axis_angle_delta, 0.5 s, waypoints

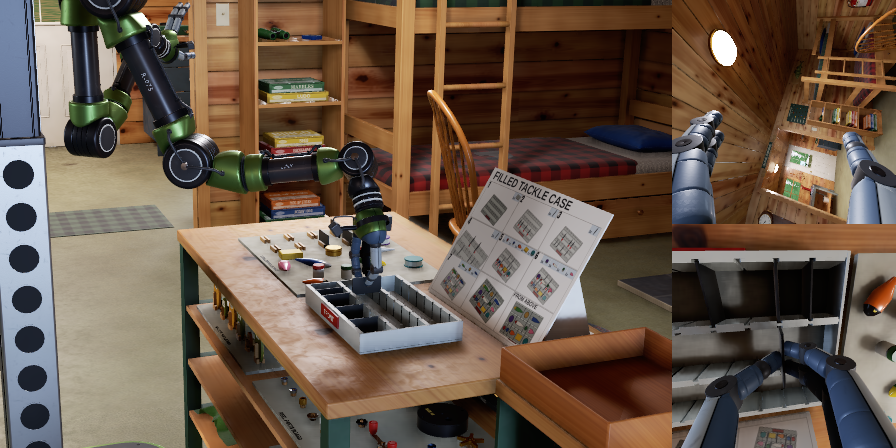R 522 -499 67, 0 12 -99, -5 99 12, 0, tips 0 -9 144, 12 6 145, -12 5 146. L 410 587 478, 64 71 29, 19 22 -96, 126, tips 0 75 145, 12 -74 147, -12 -74 147. Base. Camera -250 -2331 718, 35 90 -26, 93 -36 1

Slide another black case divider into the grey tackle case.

right position: 0.0 0.0 -1.3; gripper: 0.0; thumb: 0.0 1.7 -0.9; index: 0.0 -1.5 -0.8; middle: 0.0 -1.6 -0.8
left position: 0.0 0.0 0.0; rotation: -0.78 0.62 -0.01 0.1; index: 0.0 0.0 0.0; middle: 0.0 0.0 0.0
base: 0.0 0.0 0.0
